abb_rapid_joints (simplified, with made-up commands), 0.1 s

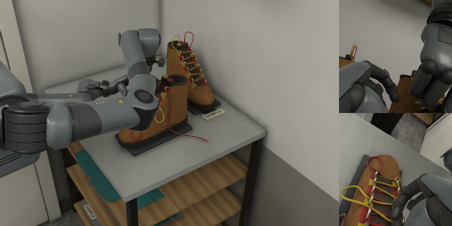R joints 73 19 -58 75 78 -94 -96, 608 44 165, 51 -9 -86, -80 33 -51, 0, tips 16 38 108, 24 51 110, 6 45 64, -14 43 57. L joints 6 36 -31 102 21 7 65, 608 96 149, 39 -87 -31, -83 -19 -53, 3, tips 17 -32 108, 25 -60 109, 6 -43 74, -13 -40 66. Torso joints 664. Base. Camera -100 -944 951, 51 64 -58, 78 -62 0
T_ROB_R: MoveAbsJ [73.2,19.1,-57.9,74.7,78.1,-94.1,-95.9], v10, fine, tool0;
T_ROB_R: g_MoveTo 0.0;
T_ROB_R: Set_thumb [16.2,37.8,107.5];
T_ROB_R: Set_index [24.3,51.2,109.7];
T_ROB_R: Set_middle [5.6,45.0,63.8];
T_ROB_R: Set_ring [-13.6,43.3,57.0];
T_ROB_L: MoveAbsJ [6.2,35.8,-31.2,101.9,20.7,6.8,65.1], v10, fine, tool0;
T_ROB_L: g_MoveTo 3.1;
T_ROB_L: Set_thumb [16.9,-32.1,108.0];
T_ROB_L: Set_index [25.1,-60.0,109.0];
T_ROB_L: Set_middle [5.6,-43.5,74.3];
T_ROB_L: Set_ring [-13.1,-39.8,66.4];
Set_torso [664.0];
Set_base [0.0,0.0,0.0];

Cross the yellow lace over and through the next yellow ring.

T_ROB_R: MoveAbsJ [73.2,19.0,-57.9,74.5,78.2,-94.1,-96.0], v10, fine, tool0;
T_ROB_R: Set_thumb [18.3,43.9,104.4];
T_ROB_R: Set_index [23.3,43.4,104.6];
T_ROB_R: Set_middle [5.6,45.1,63.8];
T_ROB_R: Set_ring [-13.5,43.3,56.9];
T_ROB_L: MoveAbsJ [7.2,32.1,-31.3,102.9,19.6,3.0,64.0], v200, fine, tool0;
T_ROB_L: g_MoveTo 3.2;
T_ROB_L: Set_thumb [17.3,-31.7,107.9];
T_ROB_L: Set_index [24.9,-59.9,108.9];
T_ROB_L: Set_middle [5.6,-43.5,74.4];
T_ROB_L: Set_ring [-13.4,-39.8,66.5];
